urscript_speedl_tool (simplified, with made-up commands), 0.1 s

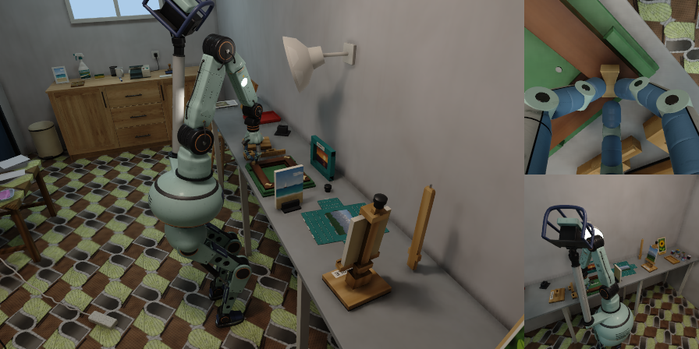R -68 787 1559, -1 100 -1, -53 0 85, 12, tips 0 -15 147, 10 6 147, -14 8 147. Base. Camera 1655, -2 49 87, 100 4 0

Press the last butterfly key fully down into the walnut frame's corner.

speedl(in_tool([0.009, 0.005, 0.001, 0.00, -0.13, 0.00]), a=5)
rq_move(239)
set_thumb([0.000, 0.000, 0.000])
set_index([-0.017, -0.014, 0.005])
set_middle([0.000, 0.000, 0.000])
set_base([0.000, 0.000, 0.00])
